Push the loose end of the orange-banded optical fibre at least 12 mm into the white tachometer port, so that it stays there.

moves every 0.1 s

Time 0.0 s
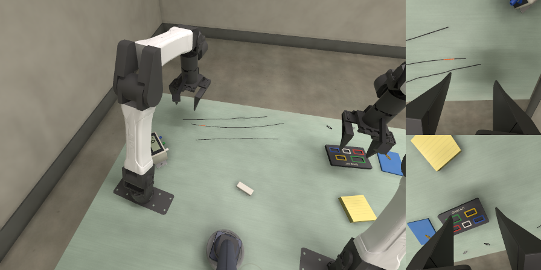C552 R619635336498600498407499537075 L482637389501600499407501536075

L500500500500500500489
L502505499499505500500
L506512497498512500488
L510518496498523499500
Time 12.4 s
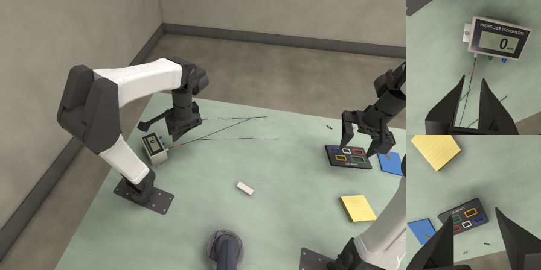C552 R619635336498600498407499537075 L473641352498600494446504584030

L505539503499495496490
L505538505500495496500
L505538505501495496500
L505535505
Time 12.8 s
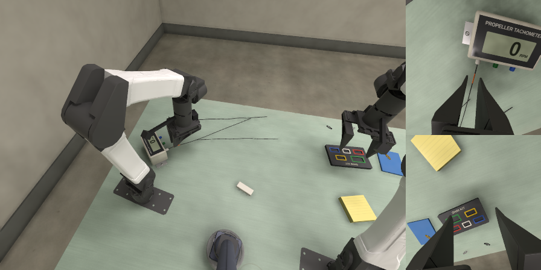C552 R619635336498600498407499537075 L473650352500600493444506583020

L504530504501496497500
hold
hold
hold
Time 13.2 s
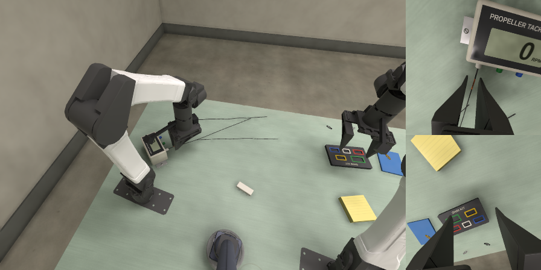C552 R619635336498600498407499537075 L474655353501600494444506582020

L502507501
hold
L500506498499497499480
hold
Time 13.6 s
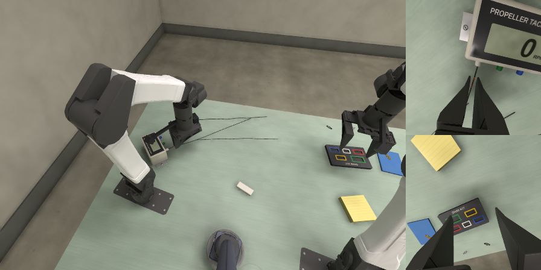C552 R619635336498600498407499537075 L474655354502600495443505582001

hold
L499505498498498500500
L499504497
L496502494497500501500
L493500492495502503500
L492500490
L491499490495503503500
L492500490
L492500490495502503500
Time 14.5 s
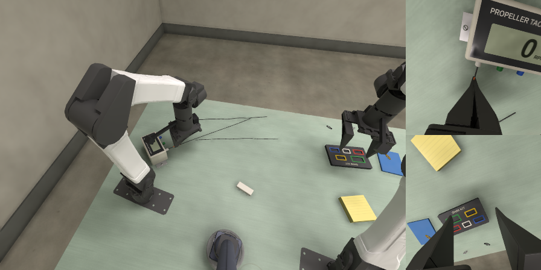C552 R619635336498600498407499537075 L474655353502600495444506583000

hold
hold
L492500490495501503534
hold
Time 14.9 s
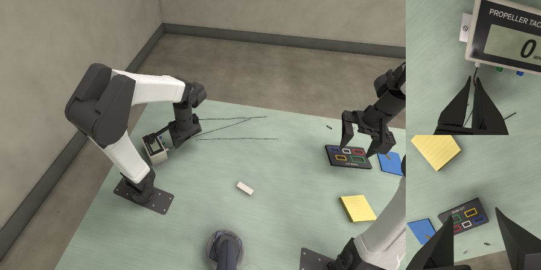C552 R619635336498600498407499537075 L473655353501600494444506583021

hold
hold
L496495497499501501506
L499486504503500498500
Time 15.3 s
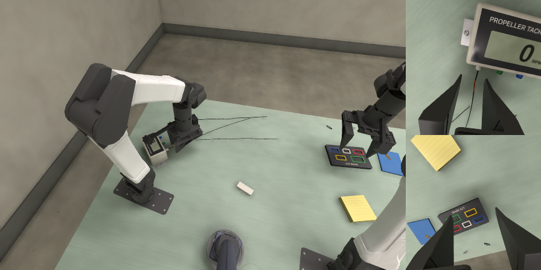C552 R619635336498600498407499537075 L473655352500600492444507583040

L500475507505499497507
L501462508
L502451508506500497506
L501447505
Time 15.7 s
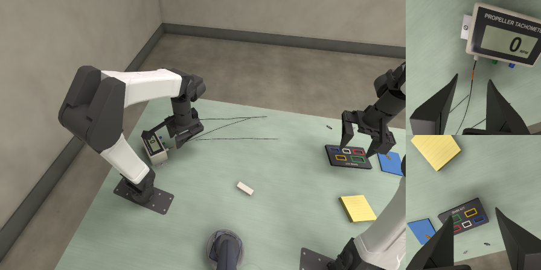C552 R619635336498600498407499537075 L474647354504600498444504583053

L498450499501500500507
L496458494
L495469492
L494479492
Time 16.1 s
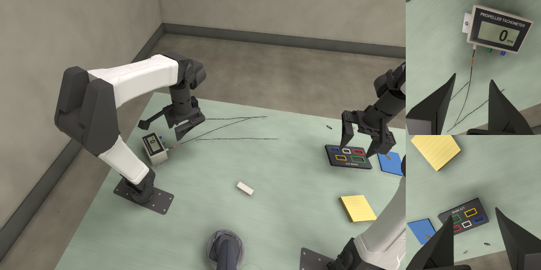C552 R619635336498600498407499537075 L474637355504600498444504583060

L495486493
hold
hold
hold
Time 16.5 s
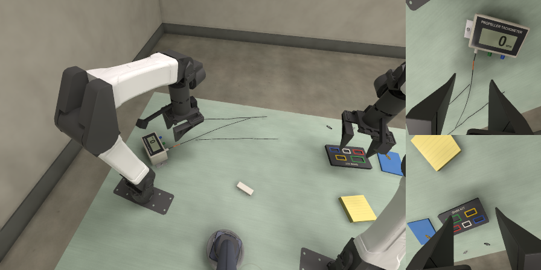C552 R619635336498600498407499537075 L473636353502600495444505583060

L500493501502500499500
hold
hold
hold
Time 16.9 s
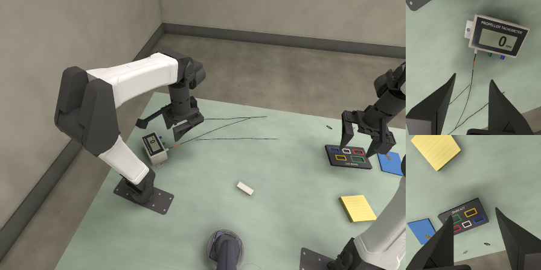C552 R619635336498600498407499537075 L473636353502600495444505583060

hold
hold
hold
hold
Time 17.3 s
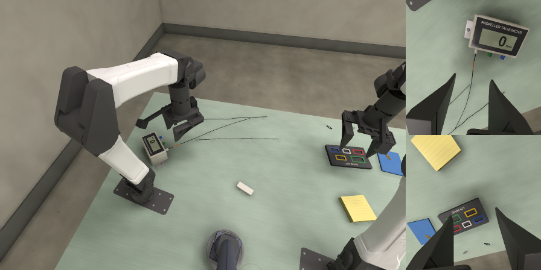C552 R619635336498600498407499537075 L473636353502600495444505583060

done
